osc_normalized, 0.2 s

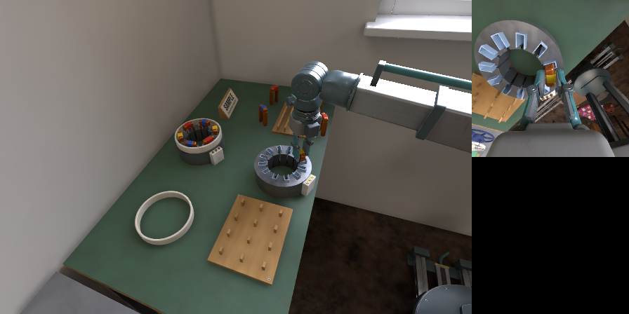R 736 -122 86, 0 0 -100, -76 -65 0, 19. Base. Camera 664 434 620, 33 -63 -70, -92 -38 -9

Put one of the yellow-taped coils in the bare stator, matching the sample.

[0.000, 0.000, 0.000, 0.000, 0.000, 0.000, 0.16, 0.000, 0.000, 0.000]
